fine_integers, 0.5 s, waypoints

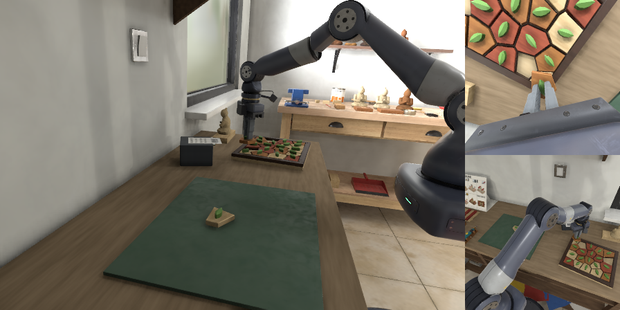R 631 -233 92, 0 0 -100, -71 71 0, 12. Base. Camera 424 788 344, 24 -92 -30, -96 -26 5
63081,-23271,9156,-11997,29025,38,1208,0,0,0

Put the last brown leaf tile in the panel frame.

62483,-28421,6939,-9909,29821,1,9,2,3,0
